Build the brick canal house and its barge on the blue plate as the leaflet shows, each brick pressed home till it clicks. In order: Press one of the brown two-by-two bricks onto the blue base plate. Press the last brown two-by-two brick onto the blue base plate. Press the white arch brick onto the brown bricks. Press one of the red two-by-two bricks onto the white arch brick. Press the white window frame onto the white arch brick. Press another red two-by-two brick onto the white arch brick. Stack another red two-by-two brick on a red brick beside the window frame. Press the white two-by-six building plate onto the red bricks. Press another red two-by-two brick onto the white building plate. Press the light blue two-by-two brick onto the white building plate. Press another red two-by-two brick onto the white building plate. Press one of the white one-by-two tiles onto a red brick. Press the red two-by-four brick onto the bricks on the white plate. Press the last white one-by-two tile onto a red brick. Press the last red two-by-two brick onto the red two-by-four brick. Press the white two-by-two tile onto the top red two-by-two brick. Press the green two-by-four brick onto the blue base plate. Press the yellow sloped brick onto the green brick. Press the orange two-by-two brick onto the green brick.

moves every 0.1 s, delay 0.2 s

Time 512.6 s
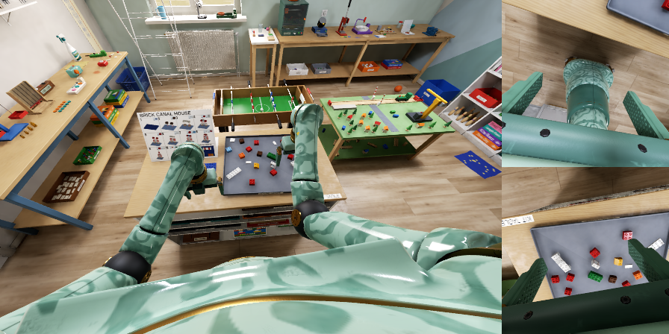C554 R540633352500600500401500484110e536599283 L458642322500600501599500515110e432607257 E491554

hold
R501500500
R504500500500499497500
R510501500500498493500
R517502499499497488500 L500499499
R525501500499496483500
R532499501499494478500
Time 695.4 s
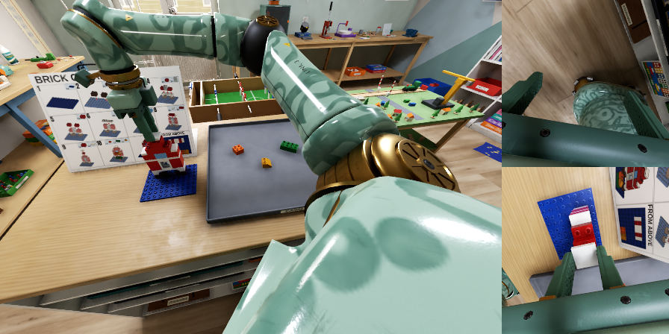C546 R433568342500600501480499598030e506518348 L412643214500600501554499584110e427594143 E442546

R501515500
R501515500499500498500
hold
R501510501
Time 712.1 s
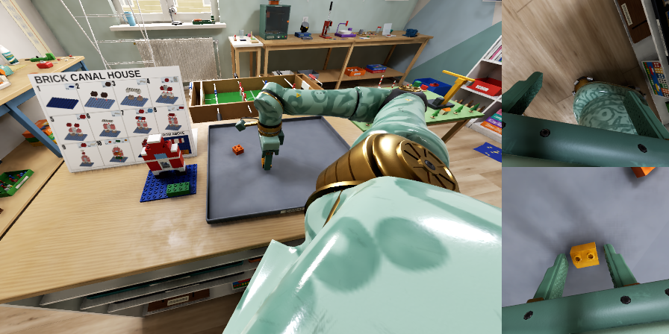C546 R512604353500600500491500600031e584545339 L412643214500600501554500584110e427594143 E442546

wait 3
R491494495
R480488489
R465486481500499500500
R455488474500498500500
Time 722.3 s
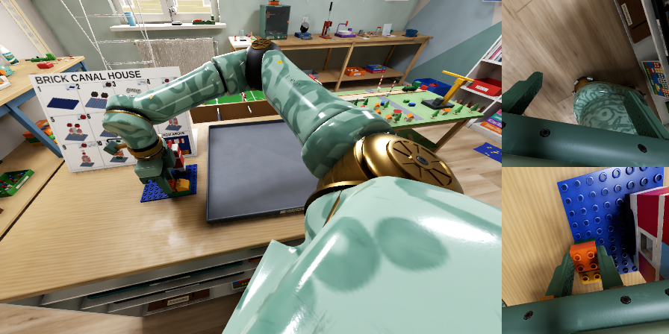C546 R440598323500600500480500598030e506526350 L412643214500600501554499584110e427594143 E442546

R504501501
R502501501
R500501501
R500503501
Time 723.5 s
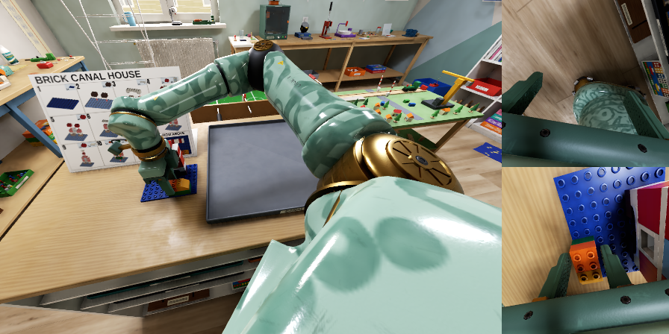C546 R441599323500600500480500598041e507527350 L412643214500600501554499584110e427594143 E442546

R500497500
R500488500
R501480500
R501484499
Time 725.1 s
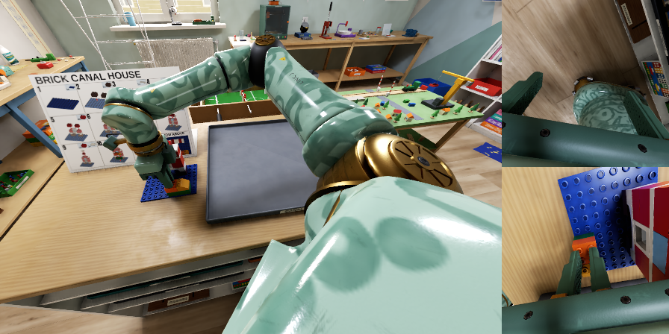C546 R441595323499600501480499598012e507525350 L411643215500600501554499584110e426594144 E442546

R501512500
R501508500
R501503500
R501502500
hold
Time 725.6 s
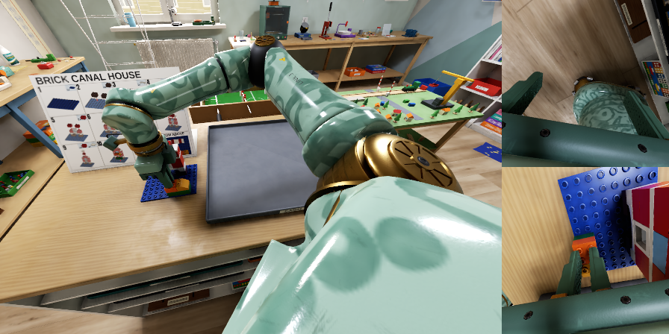C546 R441595323500600500480500598012e507525350 L412643214500600501554499584110e427594143 E442546

hold
hold
R505491495
R512481493
R526474501
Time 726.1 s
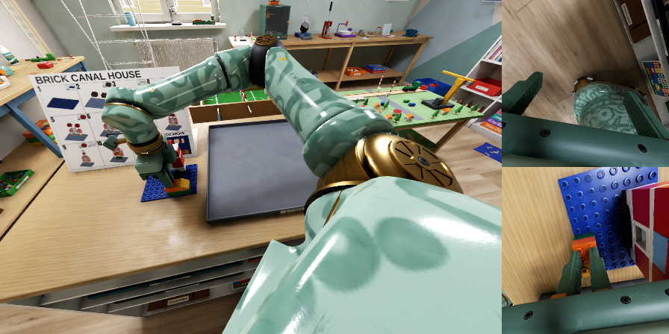C546 R441595323500600500480500598012e508524350 L412643214500600501554499584110e427594143 E442546

R538475514500500500540
R545481526499500500540
R545487532499500499540
R544491535500500499517
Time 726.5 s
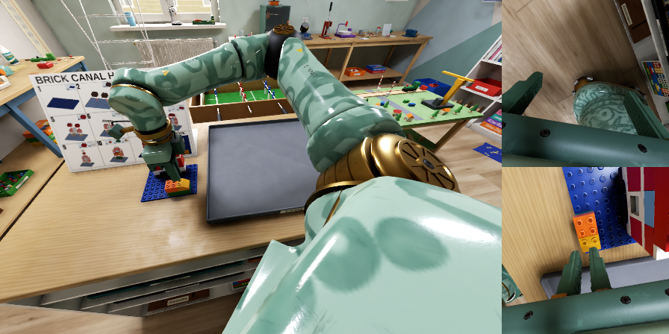C546 R453585326499600501480499598028e524521353 L412643214500600501554499584110e427594143 E442546

R542492535
R535495531
R526497524
R515499514500499499500
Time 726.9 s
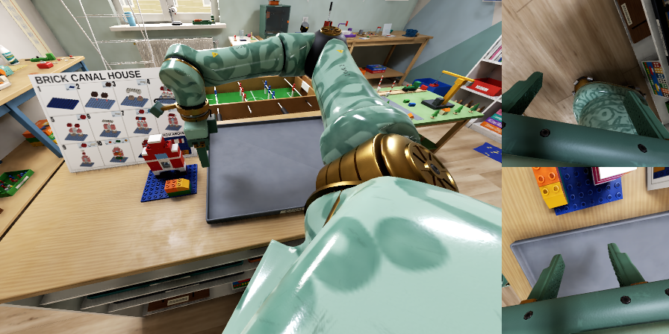C546 R471581340499600500480500598060e545524354 L412643214500600501554499584110e427594143 E442546

hold
R501500501
hold
hold
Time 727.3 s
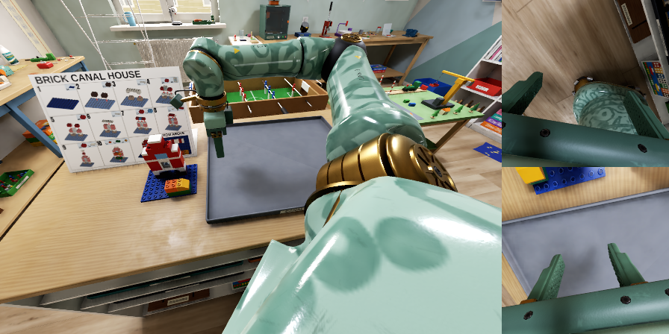C546 R476581345500600500479500598060e549525354 L412643214500600501554499584110e427594143 E442546

hold
hold
hold
hold
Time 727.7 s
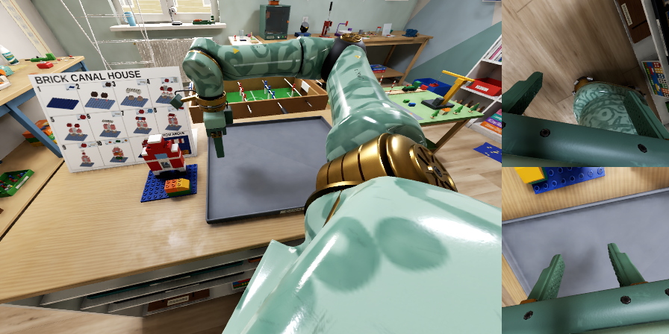C546 R476581345500600500479500598060e549525354 L412643214500600501554500584110e427594143 E442546

hold
hold
hold
hold
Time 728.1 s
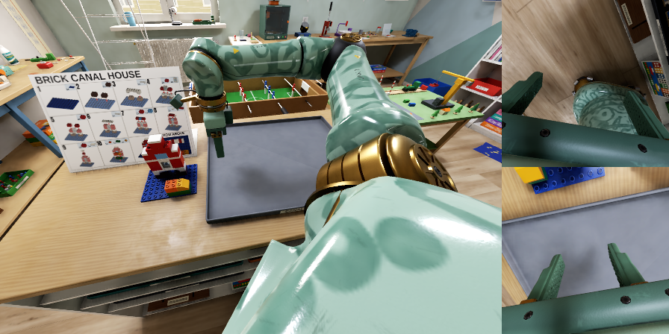C546 R476581345500600500479500598060e549525354 L412643214500600501554500584110e427594143 E442546

done
